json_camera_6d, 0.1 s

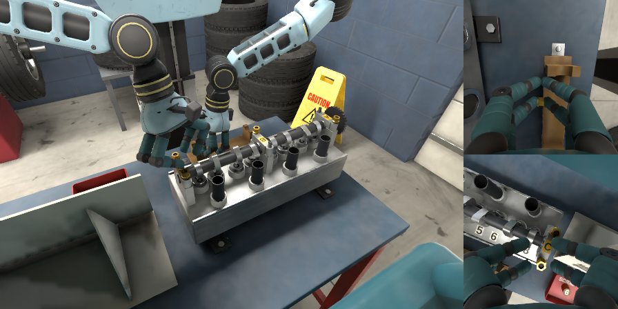R -89 16 484, 24 83 50, -61 53 -59, 26, tips 19 -21 109, 19 21 109, -19 21 109, -19 -21 109. L -58 -13 723, -15 79 59, -48 -58 66, 0, tips 19 8 130, 19 -7 129, -19 -10 130, -19 11 130. Base. Camera 509, 0 -75 -66
{"right": {"position": [-0.089, 0.016, 0.484], "rotation": [0.757, 0.166, -0.632, -0.609, 0.528, -0.592], "gripper": 0.026, "thumb": [0.019, -0.021, 0.109], "index": [0.019, 0.021, 0.109], "middle": [-0.019, 0.021, 0.109], "ring": [-0.019, -0.021, 0.109]}, "left": {"position": [-0.058, -0.013, 0.723], "rotation": [-0.864, 0.188, -0.466, -0.481, -0.581, 0.657], "gripper": 0.000, "thumb": [0.019, 0.008, 0.130], "index": [0.019, -0.007, 0.129], "middle": [-0.019, -0.010, 0.130], "ring": [-0.019, 0.011, 0.130]}, "base": [0.000, 0.000, 0.000]}

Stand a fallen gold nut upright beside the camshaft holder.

{"right": {"position": [-0.089, 0.016, 0.484], "rotation": [0.758, 0.166, -0.631, -0.609, 0.528, -0.592], "gripper": 0.026, "thumb": [0.019, -0.021, 0.109], "index": [0.019, 0.021, 0.109], "middle": [-0.019, 0.021, 0.109], "ring": [-0.019, -0.021, 0.109]}, "left": {"position": [-0.057, -0.011, 0.724], "rotation": [-0.863, 0.188, -0.469, -0.483, -0.579, 0.657], "gripper": 0.000, "thumb": [0.019, 0.005, 0.128], "index": [0.019, -0.003, 0.127], "middle": [-0.019, -0.003, 0.127], "ring": [-0.019, 0.004, 0.127]}, "base": [0.000, 0.000, 0.000]}
